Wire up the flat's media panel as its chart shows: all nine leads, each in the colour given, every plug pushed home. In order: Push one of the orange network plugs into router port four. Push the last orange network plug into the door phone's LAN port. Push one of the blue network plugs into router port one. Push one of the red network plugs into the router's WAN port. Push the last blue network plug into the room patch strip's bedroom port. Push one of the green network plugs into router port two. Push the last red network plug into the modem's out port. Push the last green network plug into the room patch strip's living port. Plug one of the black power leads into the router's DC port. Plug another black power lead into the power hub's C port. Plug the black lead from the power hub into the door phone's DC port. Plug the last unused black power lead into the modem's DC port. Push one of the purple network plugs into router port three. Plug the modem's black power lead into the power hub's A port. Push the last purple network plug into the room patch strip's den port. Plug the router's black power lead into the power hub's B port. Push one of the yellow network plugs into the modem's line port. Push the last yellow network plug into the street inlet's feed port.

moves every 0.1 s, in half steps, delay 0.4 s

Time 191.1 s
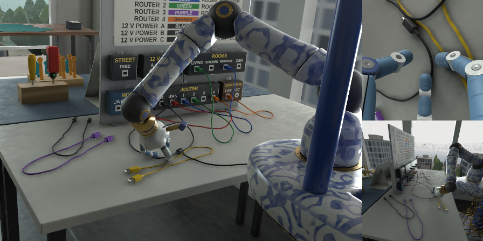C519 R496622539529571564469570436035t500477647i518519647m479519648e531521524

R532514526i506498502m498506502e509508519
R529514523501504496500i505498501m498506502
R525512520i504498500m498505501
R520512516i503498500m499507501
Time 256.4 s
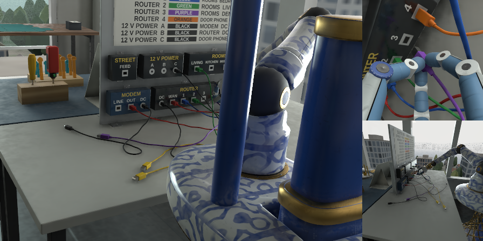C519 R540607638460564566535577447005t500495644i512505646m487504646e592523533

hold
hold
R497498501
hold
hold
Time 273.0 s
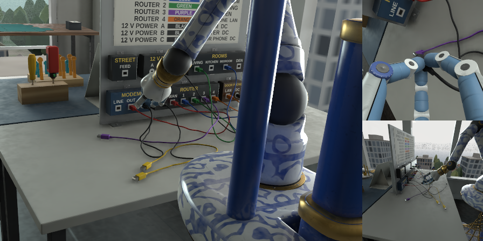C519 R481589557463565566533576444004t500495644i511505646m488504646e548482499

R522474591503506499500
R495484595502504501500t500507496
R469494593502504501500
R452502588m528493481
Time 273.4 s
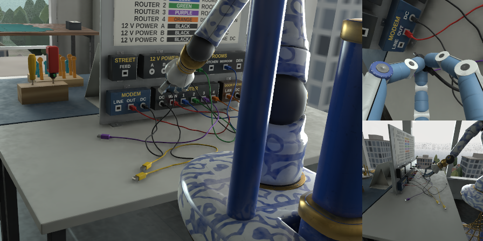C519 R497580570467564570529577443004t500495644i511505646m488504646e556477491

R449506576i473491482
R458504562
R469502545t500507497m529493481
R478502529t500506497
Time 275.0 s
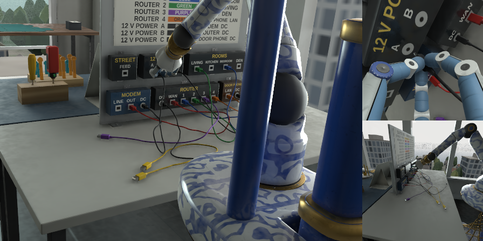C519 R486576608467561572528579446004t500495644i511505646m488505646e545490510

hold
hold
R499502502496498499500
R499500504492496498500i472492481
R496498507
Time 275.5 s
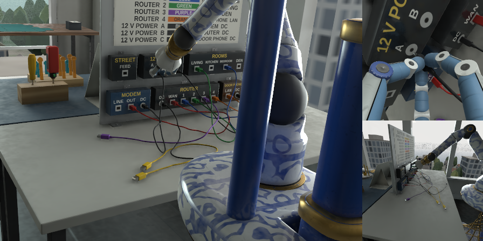C519 R485576608465559573529581448004t500494644i511505646m488505646e547491511

R496498507
R496500507
R496500507
R496500507
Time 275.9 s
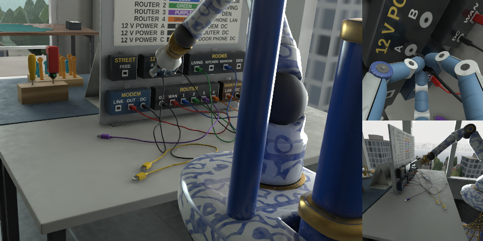C519 R485576609465562570530579446004t500494644i511505646m488505646e545490511

R496500507
hold
hold
hold
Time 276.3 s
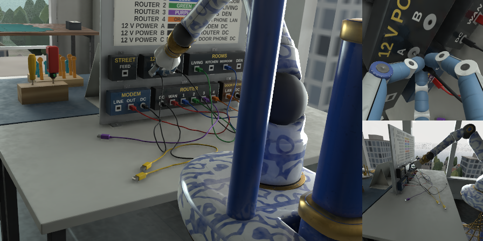C519 R484576611465562570530579446004t500494644i511505646m488505646e543491511

hold
R496500505t499506497i466488473m535489472
R495500509t499507497i465488472m536489471
R492500512i467489474m535490473
R491502516t499506497
R490502518t499506497
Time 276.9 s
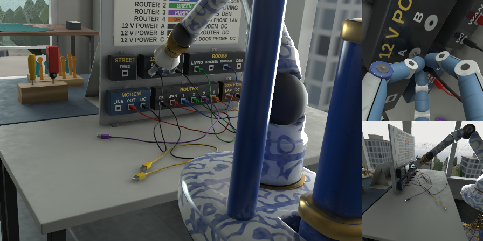C519 R484576611465562570530579446004t500495644i511505646m488505646e542491511

R488502519t499505497i467489475
R488504519t500516489i472484479m528484479
hold
Rm528484478
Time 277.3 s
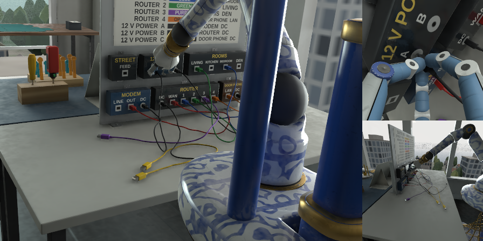C519 R483576612465562570530578446003t500496644i511506645m489506646e540492511

Rt500514490
hold
R495504509t500509494i480490488m519488488
R502504501t500502499i495498498m505497498
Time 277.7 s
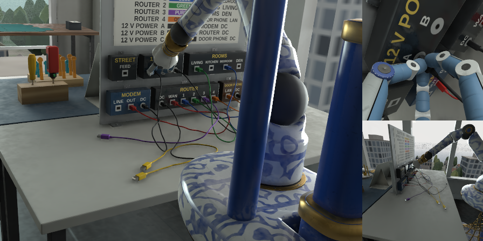C519 R482576613465562570530578446002t500498642i511505645m489507646e538493511

R506504494t500499500i500501500m499500500
R506504495t500499500i501501500m499501500
R504502495t500499499i501502499m499501499
R504500495t500498499i501502499m499502499
R508496488t500490501i506505500m495504500
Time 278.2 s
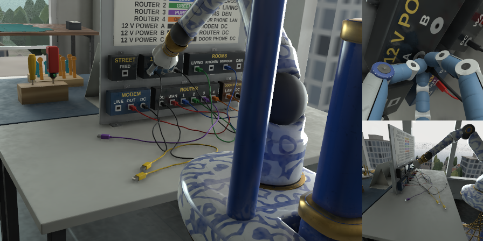C519 R482576613465562570530579446004t500497643i512504646m488507646e539492511

R519488472t500483503i508507501m492506501
R534482452498498499500i506505501m494504501
R548478427498490499500t500492502i502502501m498501501
R556484408498482499500
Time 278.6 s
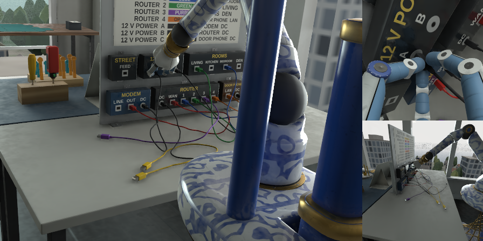C519 R483576612465562570530579446009t500494643i514506645m485508646e541492511

R550500400496474499500t500499501m501499500
R527520400496468499500
R492542405496464501500
R462556415496460501500
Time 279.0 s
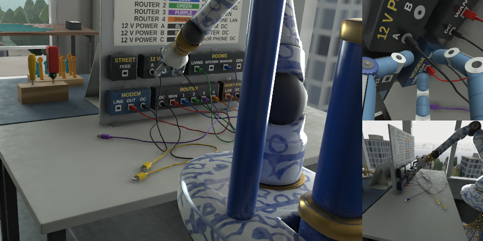C519 R492573599462562568533578447030t500478646i520511646m479512647e552486506

R445564422494458498500
R436566430494458498500
R427566437496456499500
R422564455497456497500
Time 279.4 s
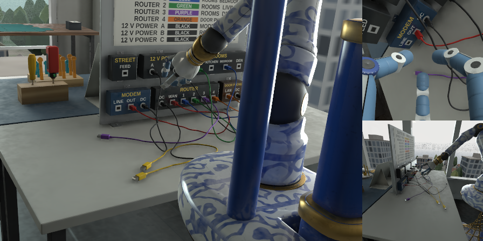C519 R494580577448565556546576455030t500477647i520511647m480512647e573485502

R414556492495460496500
R410544533497462497500
R418530569497466495500
R433524582499470496500e433564548
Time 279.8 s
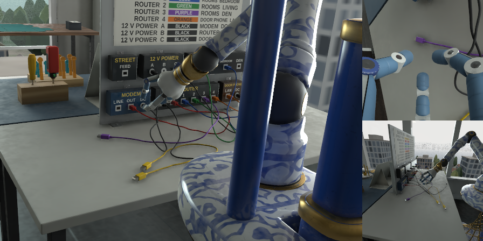C519 R479594561434567535560574470030t500477647i520511647m480512647e577496514

R447538563499478497500
R463552539500486500500
R474546515
R486532504
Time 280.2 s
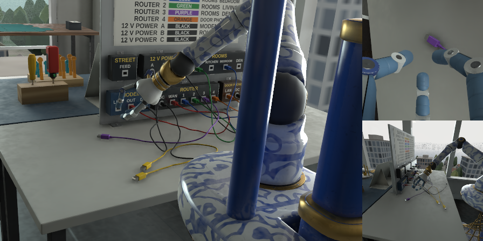C519 R460603570430570514569571487030t500477647i520511647m480512647e563509528

R495514503
R497502501500500500500
R500500500
hold
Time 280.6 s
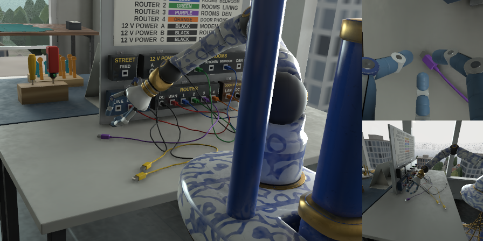C519 R452613576429570506570571493030t500477647i520511647m480512647e555523535

hold
R497506495
R493512487
R489522482501498498500
R488528477
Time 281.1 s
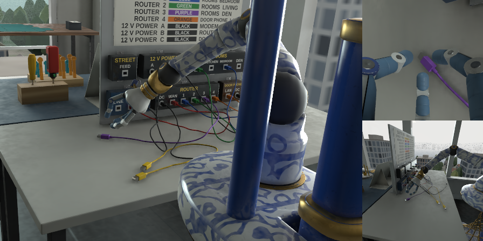C519 R452614577429570506570571493030t500477647i520511647m480512647e554525536

R491530482500498500500
R495526490
R499520496
R500514500
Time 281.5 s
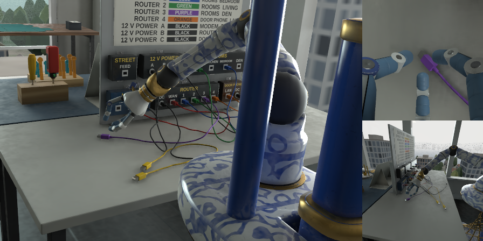C519 R451617574430571506571571494030t500477647i520511647m480512647e552526536

R500510500
R500508500
hold
Ri500501500
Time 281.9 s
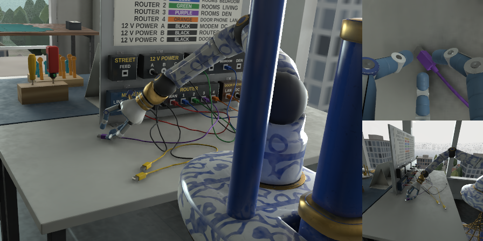C519 R449623571430571505571571495030t500477647i520511647m480512647e552530537

Ri500502500
Rm500502501
R498502499t500503500i498501501m502501501
R498504499500502500500t500505500i496499501m504499501
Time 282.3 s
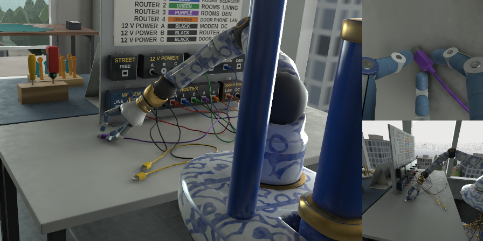C519 R449624572430571505571571495028t500477647i520510646m480510646e551531538

R498506499t500505500m504499500
R499506497500502500500t500505500i495499500m505499500
Rt500505500i495499500m505499500
R500504500t500505500i495500500
Rt500505500i500502500m500502500
Rt500505500
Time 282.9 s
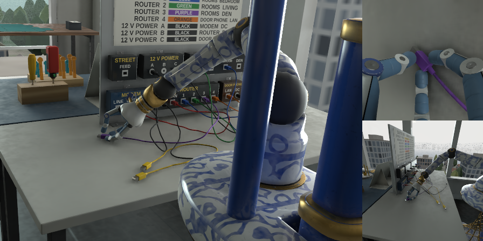C519 R449625571430571506570571494019t500482647i516507646m484507646e551531538

Rt500505500m500503500
Rt500501499i497501500m503501500
R500500500t500504497i492498497m508498497
R500486500t500508495i487495494m512495494
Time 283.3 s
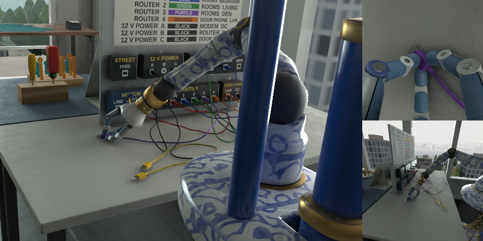C519 R449625571430571506570571494012t500488647i514505646m486505646e551532538

R501466496i486494493m513495493
R507444485
R513430473t500504498m513495493
R522436457i487495493
R528448444
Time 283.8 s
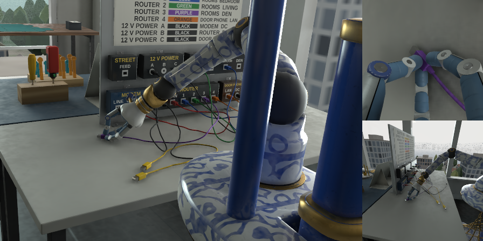C519 R449624571430571506570571494008t500492645i513506646m487505646e551531538

R532460437500498500500i486496493
R536468432
R539476430
R539480428m514496493
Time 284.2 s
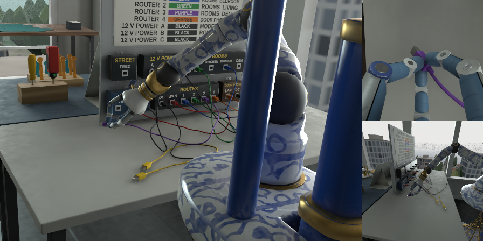C519 R452611565430571507570571493007t500493645i513505646m487505645e555518533

R541484429t500503498
R540488431
R536490438i486496493
R531492447
